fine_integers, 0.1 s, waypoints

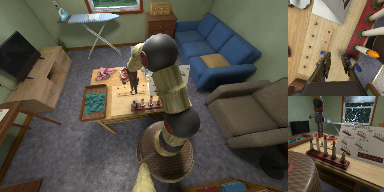R 540 2 169, -1 0 -100, -100 -6 1, 38. Camera 38 161 925, 46 -24 -86, -45 -89 0
54010,199,16852,22813,-21517,-27,3775

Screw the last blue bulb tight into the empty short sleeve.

60193,1414,13617,29278,-11486,25,3775
